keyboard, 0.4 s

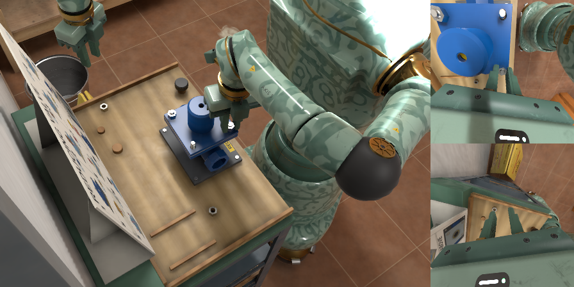R -254 752 704, 0 100 1, 45 -1 89, 27. L 66 767 534, 0 100 0, 95 0 32, 16. Base. Camera 898, 4 84 53, 100 -4 0

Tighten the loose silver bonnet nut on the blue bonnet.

L> e49 x16
